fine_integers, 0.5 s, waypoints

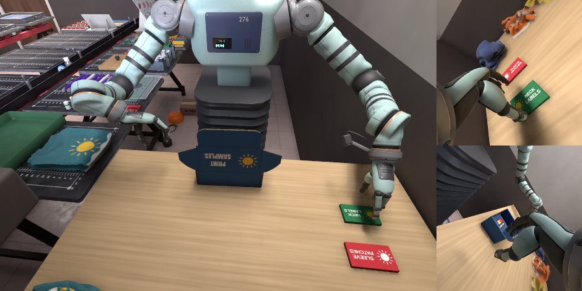R 444 -195 142, 7 26 -96, -25 94 23, 44, tips 13 11 105, 18 68 105, 3 68 105. L 541 383 60, 1 1 -100, -100 0 -1, 49, tips 13 3 105, 12 -82 105, 5 -36 62. Base. Camera 941 62 562, -76 -11 -64, -12 99 -3
44422,-19482,14217,-3709,29899,3794,4406,1259,1108,10468,1818,6784,10485,340,6766,10496,54104,38311,5973,-22177,22136,13,4891,1274,259,10457,1237,-8153,10531,519,-3630,6213,0,0,0

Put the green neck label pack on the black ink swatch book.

44388,-19499,14229,-3711,29901,3795,4465,1272,1083,10468,1787,6809,10570,339,6748,10492,54108,38024,1167,-22253,22215,15,4841,1286,218,10454,1242,-8148,10534,520,-3630,6224,11,11,0
